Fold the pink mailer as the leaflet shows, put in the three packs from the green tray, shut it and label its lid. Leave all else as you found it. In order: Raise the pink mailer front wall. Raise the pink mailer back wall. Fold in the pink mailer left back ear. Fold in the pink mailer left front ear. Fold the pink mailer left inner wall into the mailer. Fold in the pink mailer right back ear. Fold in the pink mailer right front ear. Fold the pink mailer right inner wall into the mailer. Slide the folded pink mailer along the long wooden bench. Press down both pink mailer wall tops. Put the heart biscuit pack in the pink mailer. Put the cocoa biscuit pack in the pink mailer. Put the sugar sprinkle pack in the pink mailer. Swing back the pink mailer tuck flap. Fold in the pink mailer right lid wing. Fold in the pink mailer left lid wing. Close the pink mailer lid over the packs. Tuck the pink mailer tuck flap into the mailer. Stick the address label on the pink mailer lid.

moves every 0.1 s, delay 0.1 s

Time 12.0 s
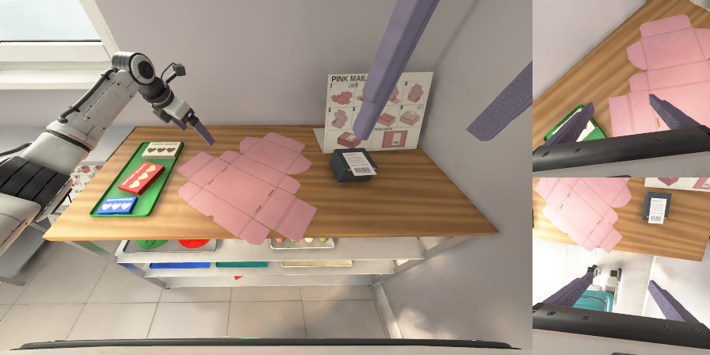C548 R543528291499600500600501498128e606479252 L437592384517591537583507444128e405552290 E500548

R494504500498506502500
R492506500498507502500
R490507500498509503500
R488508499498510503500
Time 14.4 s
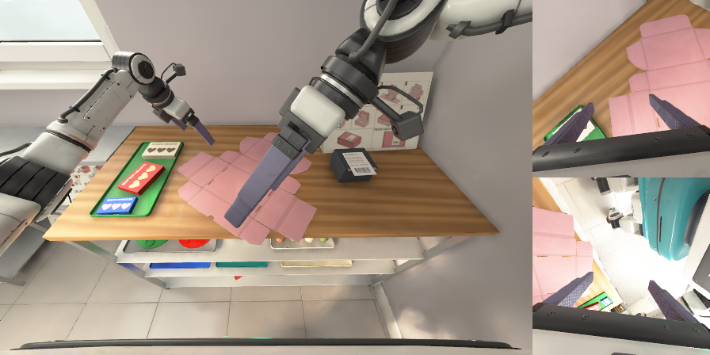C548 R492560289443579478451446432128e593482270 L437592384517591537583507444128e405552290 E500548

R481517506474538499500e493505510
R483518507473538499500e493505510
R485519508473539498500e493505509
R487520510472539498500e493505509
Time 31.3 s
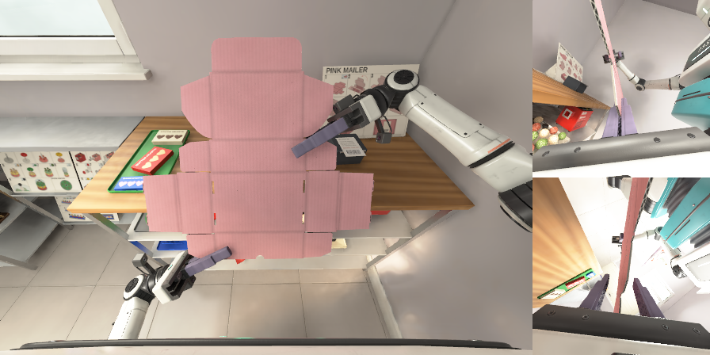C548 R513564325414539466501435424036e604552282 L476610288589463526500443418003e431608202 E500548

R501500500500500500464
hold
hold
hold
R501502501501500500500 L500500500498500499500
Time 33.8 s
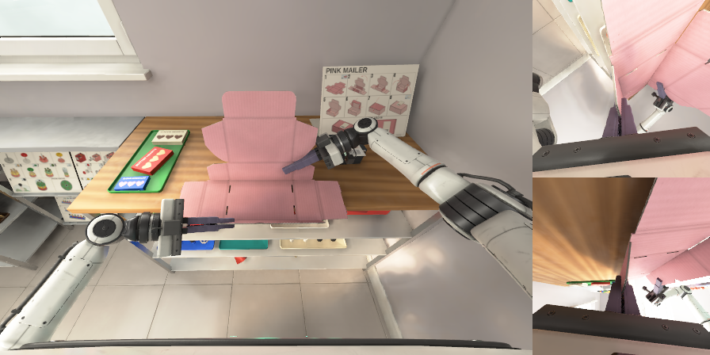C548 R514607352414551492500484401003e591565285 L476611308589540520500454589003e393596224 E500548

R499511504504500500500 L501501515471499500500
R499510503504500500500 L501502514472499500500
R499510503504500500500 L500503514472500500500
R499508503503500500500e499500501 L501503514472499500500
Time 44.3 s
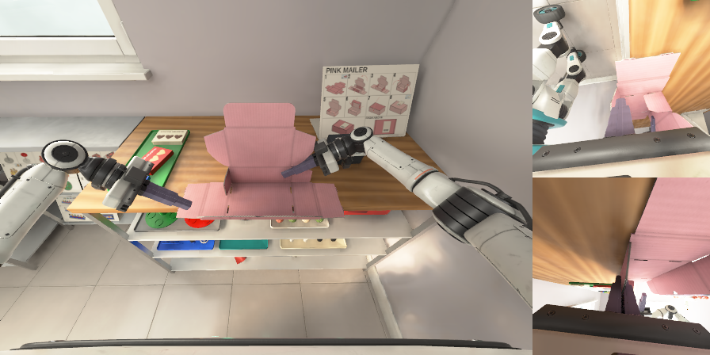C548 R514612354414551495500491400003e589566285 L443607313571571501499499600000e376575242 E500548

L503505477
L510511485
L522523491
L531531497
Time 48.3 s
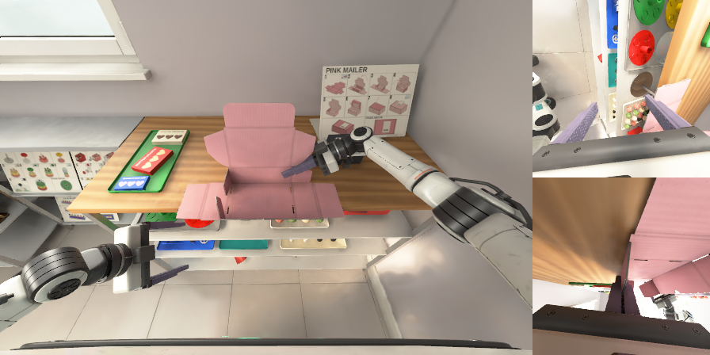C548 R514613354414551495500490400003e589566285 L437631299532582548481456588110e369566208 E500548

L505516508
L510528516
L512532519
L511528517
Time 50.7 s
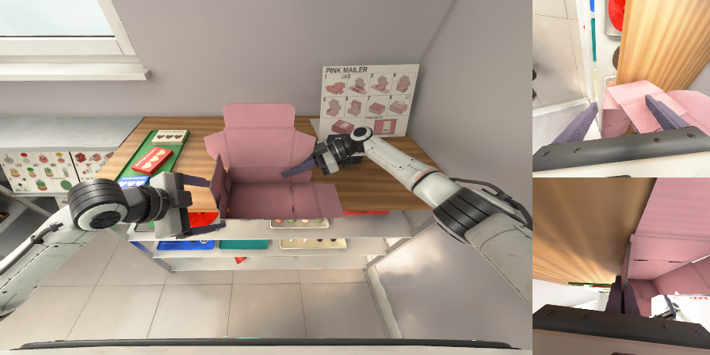C548 R514613354414551496500492400003e590566285 L466606320543576549473459587110e384585243 E500548

R500500498505500500500 L504497520
R499500498504500500500 L503497518
L502499511
R499500499501499500500 L501500504
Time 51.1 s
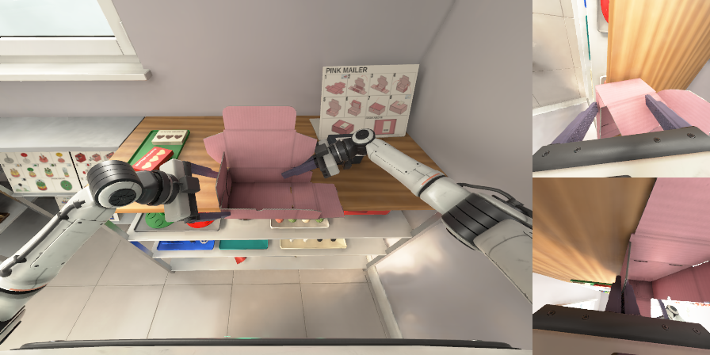C548 R514613353414552499500498400003e593567282 L467605327543576548473460588111e387585249 E500548

hold
hold
L506496501500500502500
L512493501499500504500
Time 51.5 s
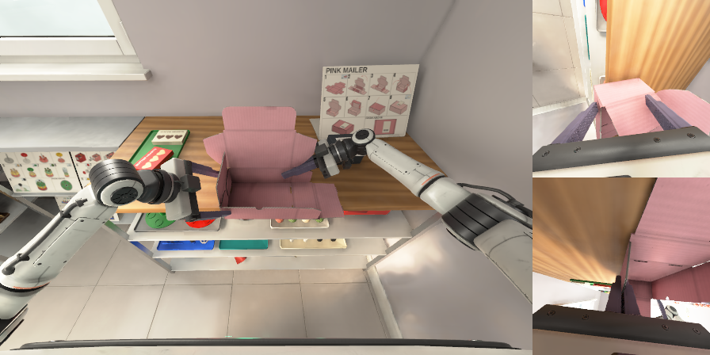C548 R514613353414552499500498400003e593567283 L468604327542577548474460588111e389586251 E500548

L518495501498501505500
L520501500497501506500
L520508501494502507500
L518512502492504509500
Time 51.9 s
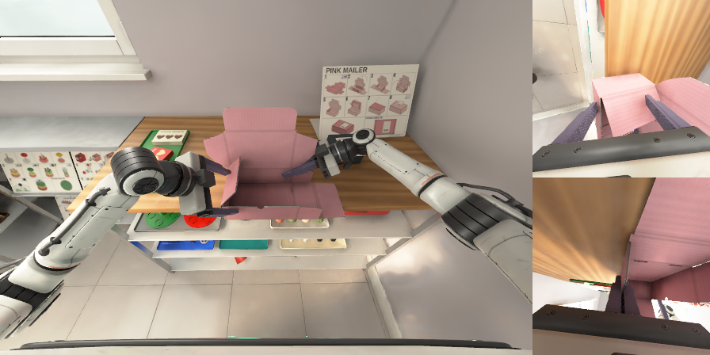C548 R514613353414552499500498400003e593567283 L475604328535583544478462590110e398586262 E500548

L513514501490505511500
L509514501488504513500
L507514501487504514500
L505514501486504513500
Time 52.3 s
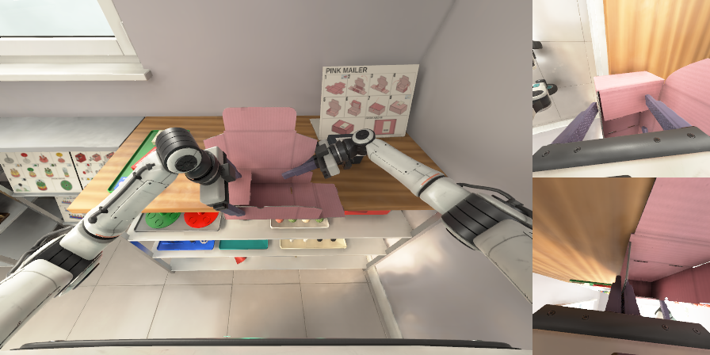C548 R514613353414552499500498400003e593567283 L480610328518595525491476597110e410583275 E500548

L502515501487503513500e524486524
L499517500487503514500e522486521
L495520500486504511500e516486516
L492520499486505507500e506485512
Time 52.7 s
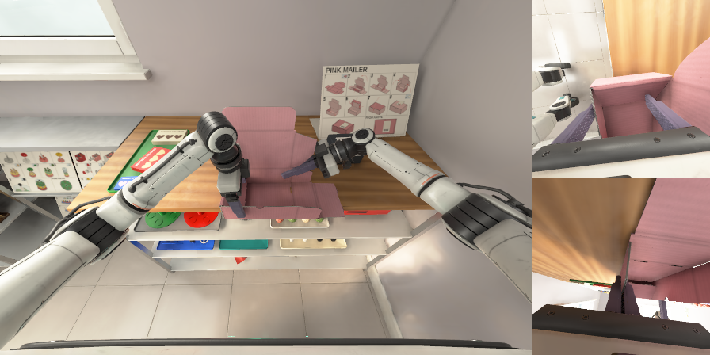C548 R513613353414552499500498400003e593567283 L480616329503600508498492600110e419576284 E500548

R501500500501500500500 L489516492492510504500e491486506
R501500499502500500500 L490512485497515501500e478487500
R502500499503500500500 L490507485499518500500e476487498
R501501499503500500500 L489503488500518500500e481492497
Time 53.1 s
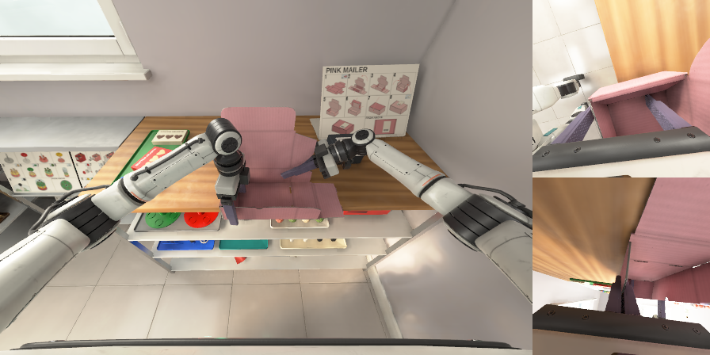C548 R513612353414552500500500400003e594568282 L476621324500600500519500598110e413570286 E500548

L490501490500518500500e485496496
L490501491499518500497
L490500497499518500500
L491501501499518500500
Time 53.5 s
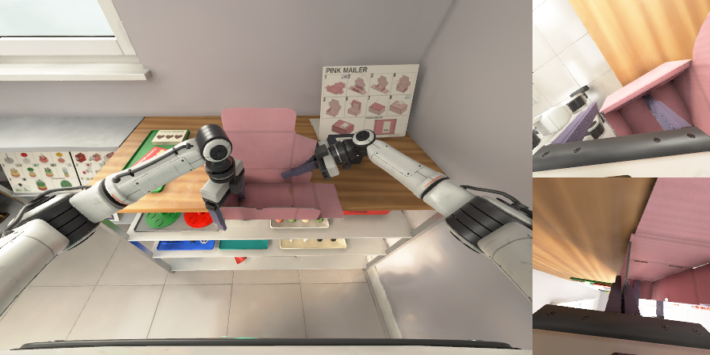C548 R513612353414552501500501400003e594568282 L472621321501600500546500589111e407568284 E500548

L492500505500518501500
R501501500 L492500506500518501486
L493500508500518500500
L494501509500518500489
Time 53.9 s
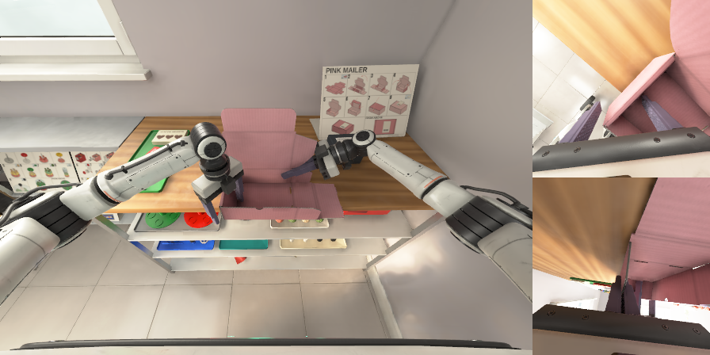C548 R513613353414552501500501400003e595568281 L468621323500600500569500572094e405566284 E500548

L495500510503518502500
L496499510505518504491
L498499511507518505500
L499499512508518505490
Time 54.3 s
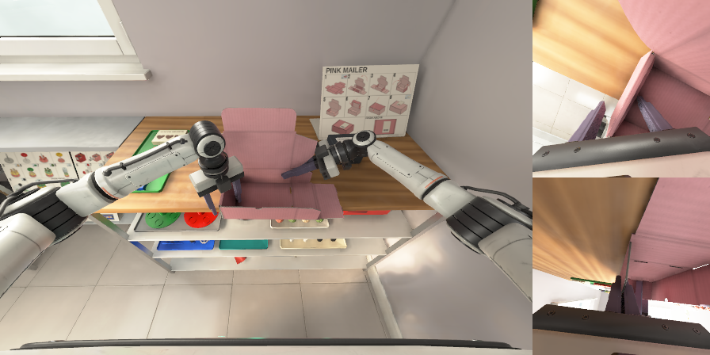C548 R514613353414552501499501400003e595568281 L467621328497600507587500550074e405564285 E500548

L501498512508518504500
R500500500501499500500 L501498512508518503491
L501499512508518503500e494493500
L501499511508518502500
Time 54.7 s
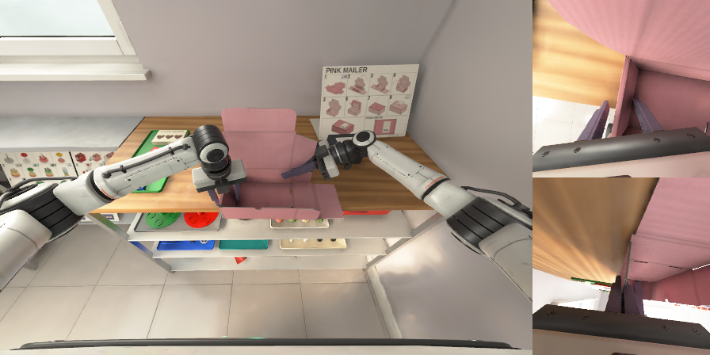C548 R514613353414551501499502400003e595568281 L467620333495598520597500523056e404562286 E500548

L502499510508518501500
L502499509508516501460
L500499506505510501460
R501501499 L499500502502503500465
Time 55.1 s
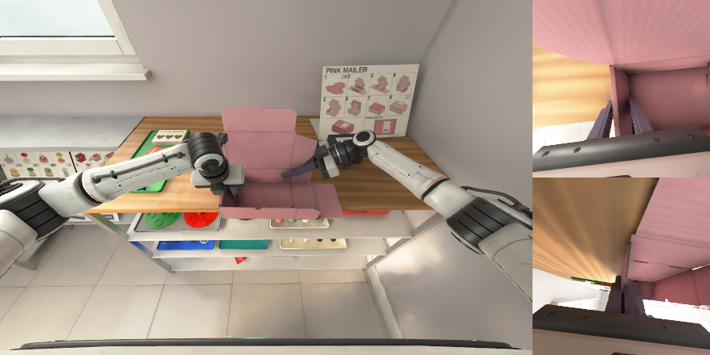C548 R513613353414551502499502400003e595568281 L468620337500595531600500500027e400561284 E500548

L497501500
L497502500
hold
hold
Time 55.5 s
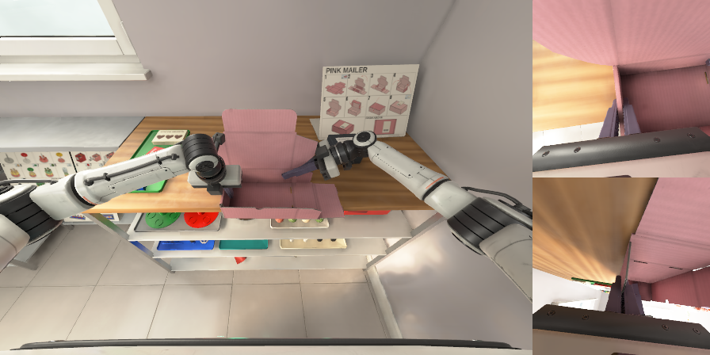C548 R514613353414552502499502400003e595568281 L467620337501595531600499500009e399561283 E500548

hold
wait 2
L501504500499499500505
L501506500
L501509500
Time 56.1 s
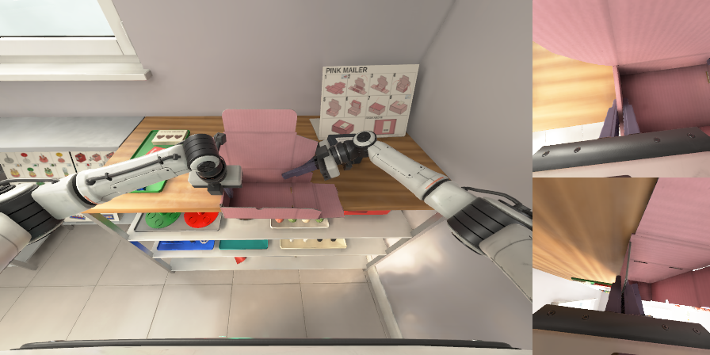C548 R514613353414552502499502400003e595568281 L467620337500595531600500499009e399561283 E500548

L501512500
L501514500
L500515500499499500505
L500513499
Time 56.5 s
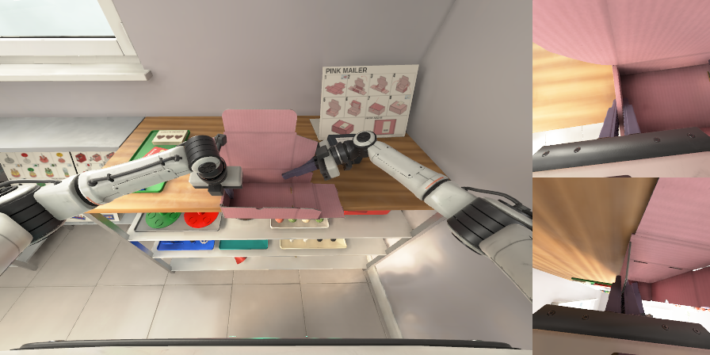C548 R514613353414552502499502400003e595568281 L467621337500595531600500499010e399562283 E500548

hold
hold
hold
hold
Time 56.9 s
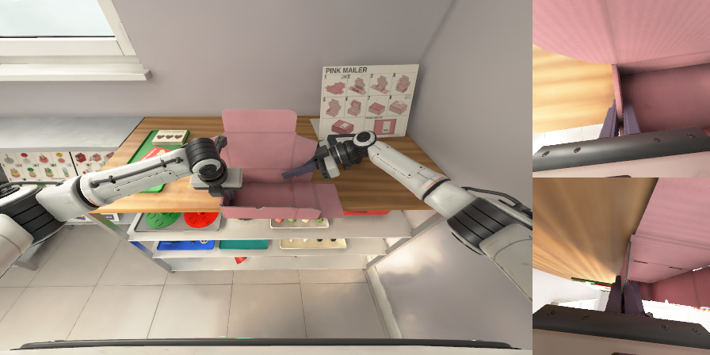C548 R514613353414552502499502400003e595568281 L467622337500595532600500499009e399562283 E500548

hold
R498499499500499500527 L500507499499499500490
L500506499
L500504499
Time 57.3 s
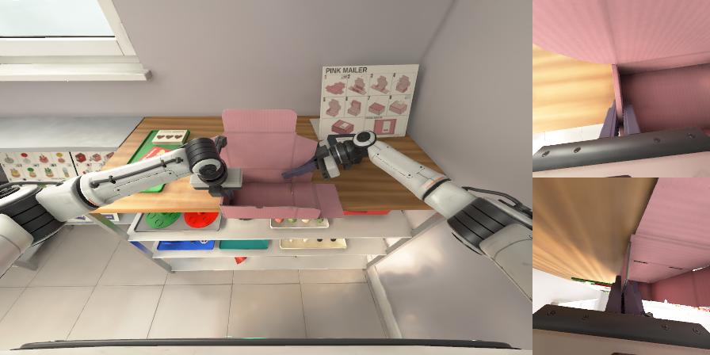C548 R514613353415552502499502400003e595568281 L467622337501595532600500499009e399562283 E500548

L500503499
R501498499
R517490501
R534480501 L501503498
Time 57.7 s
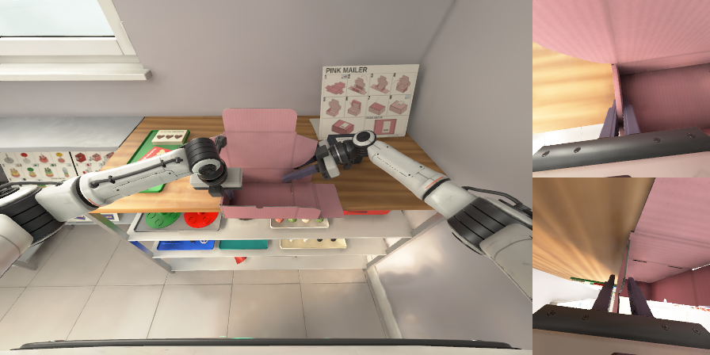C548 R515612352414552501500502400030e597567281 L467622337501595531600500499009e399562283 E500548

R541476500 L501503497
R540476500 L501503495
R539475500 L500503494
R538479501500499499470 L500503494
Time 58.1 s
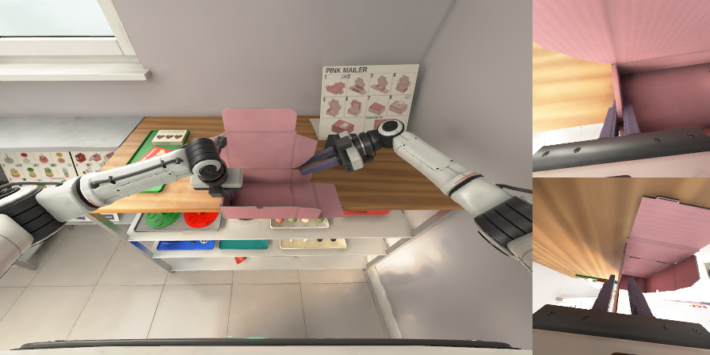C548 R534600352414552501500503400030e605562277 L467622336500595532600500500009e399562283 E500548

R525498508499500492500
R510517514498500484500
R500522514498500484500
R496521510499500488500e487492512
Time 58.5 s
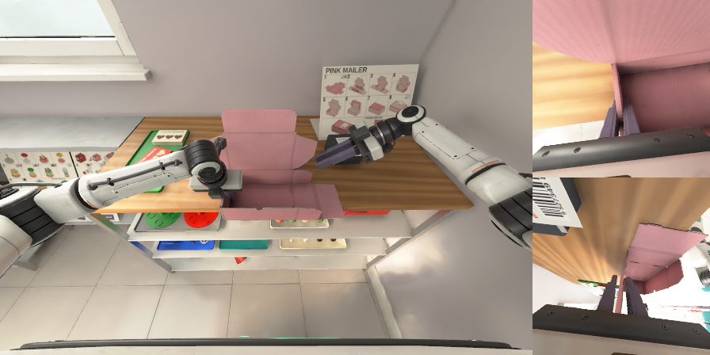C548 R541602356423564500501501400000e601557282 L467622335500595531600500500009e399562283 E500548

R487525506500500493500
R478527503500500496500
R484520495
R496508490
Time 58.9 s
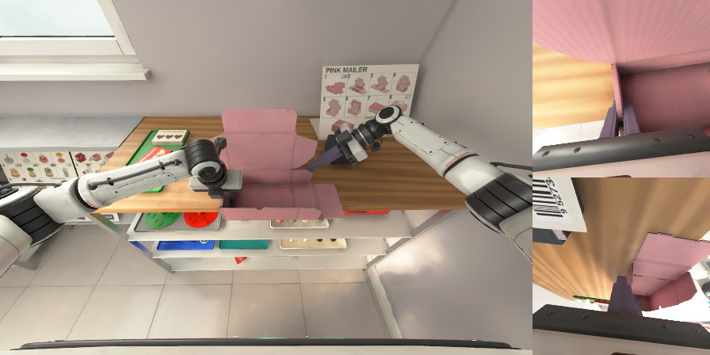C548 R535613358429571499501499400000e597558285 L467622335500595531600500500009e399562283 E500548

R504504488
R503505486
R495504480
R486502475500502500500
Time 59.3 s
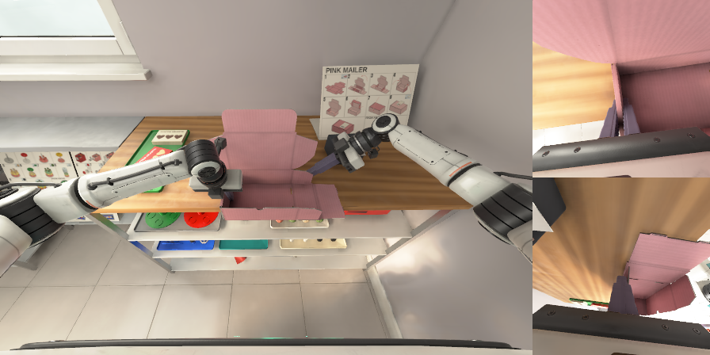C548 R535615351430571500500500400000e604561279 L467622335500595531600500500009e399562283 E500548

R476501477501510500500
R471501482503518501500e526500475
R471500485503520501500
R473500487502518501500
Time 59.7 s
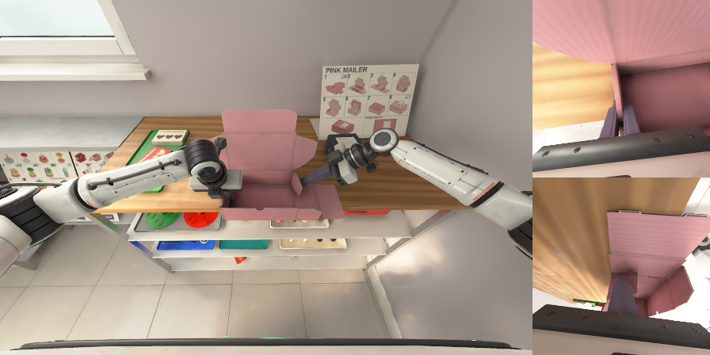C548 R525616343431571516481503402000e614561269 L467622335500595531600500499009e399562283 E500548

R477500495502516501500
R482499505502514501500
R483499517501510501500
R484500525501507500500
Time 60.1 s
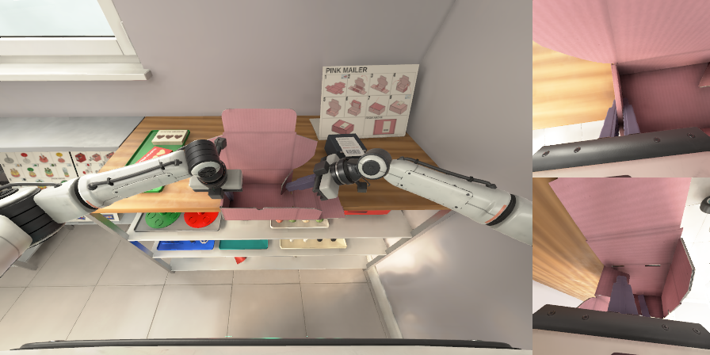C548 R516615343437570534459506409000e613561270 L467622335500595531600500500009e399562283 E500548

R490500519
R498500505
R506500490500499501500
R511500481500497501500
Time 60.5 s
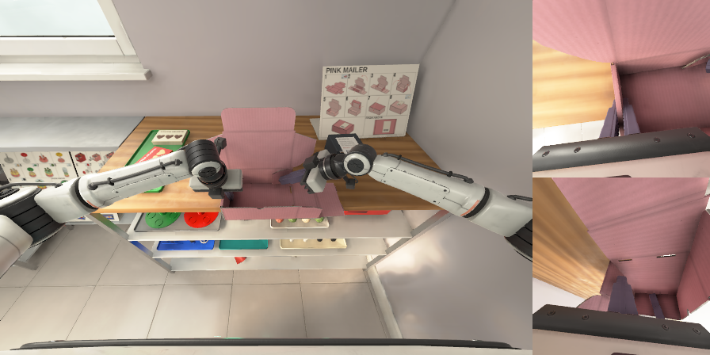C548 R513615348438570536455507411000e611562272 L467622335500595531600500501009e399562283 E500548

R512501484499496500500
R511501492499494500500
R516501497498487500500
R520500499497483500500
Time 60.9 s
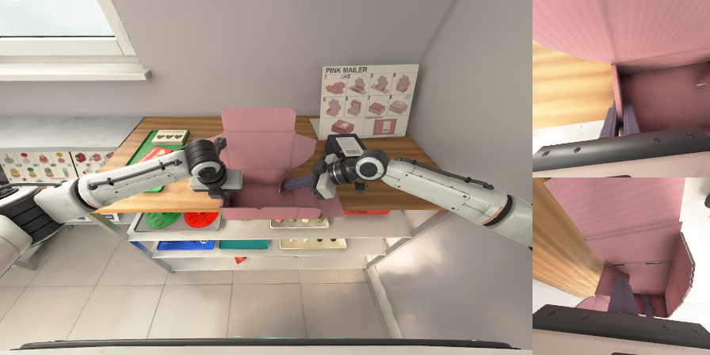C548 R518615342435570530463506407000e615561268 L467622335500595531600500500009e399562283 E500548

R513498499498488500500
R504499499499495500500
hold
hold
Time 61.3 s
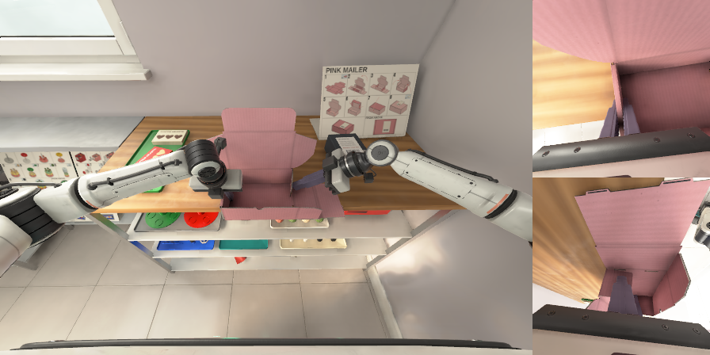C548 R523615342431570519477503403000e614561269 L467622335500595531600500500009e399562283 E500548

R522492490499493500500
R543484479498486500500
R548482472498485500500
R541483465498487500500e521482479
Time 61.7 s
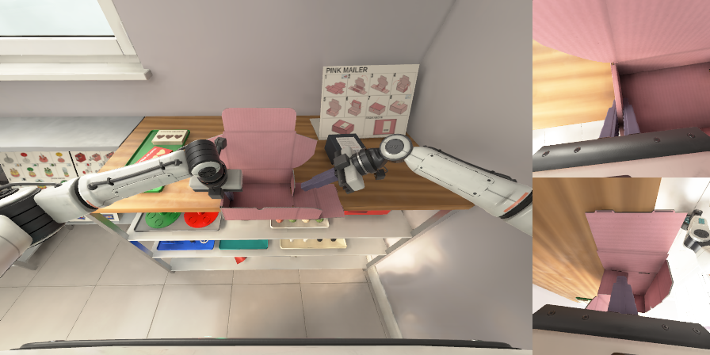C548 R535610336429570509490502401000e620557263 L467622335500595531600500500009e399562283 E500548

R529483456498492500500e524481470
R518485452499496500500
R508491460
R502497472
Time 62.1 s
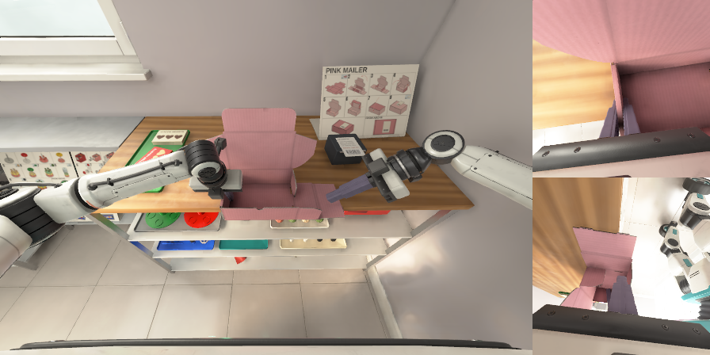C548 R546604317429570501500501400000e630550249 L467622335500595531600500500009e399562283 E500548

R496503482
R490509488
R478523492
R469531497
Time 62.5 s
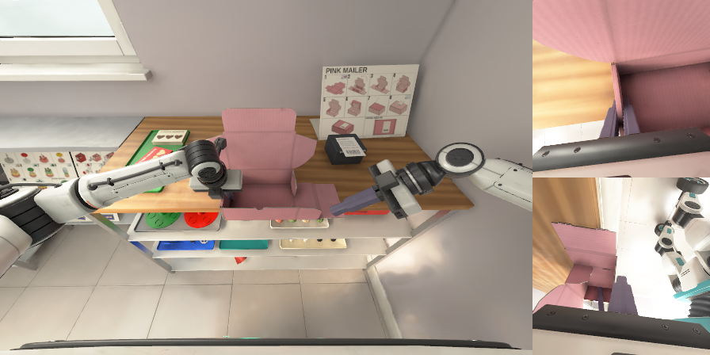C548 R543606310429571500500501400000e630551247 L467622335500595531600500500009e399562283 E500548

R478522505
R493507512
R502502514
R503503515
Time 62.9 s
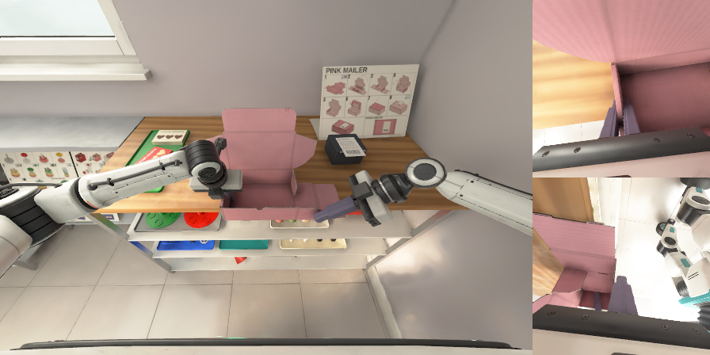C548 R535614312429570500500500400000e626556253 L467622335500595531600500500009e399562283 E500548

R497503521
R489501526
R479500525500500499500
R472500522e480506527
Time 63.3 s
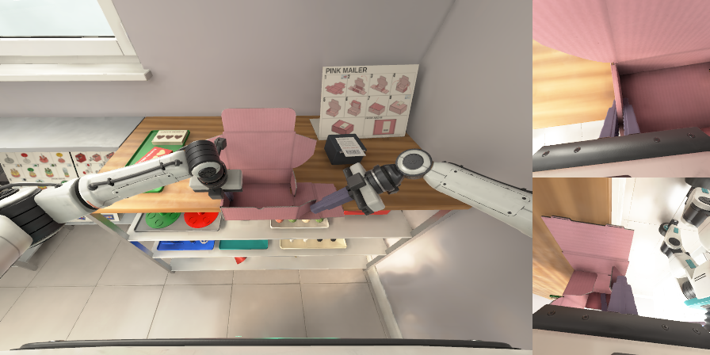C548 R532615322429570499501500400000e620559261 L467622335500595531600500501009e399562283 E500548

R475500519e483503522
R482499516
R486499509
R488500501
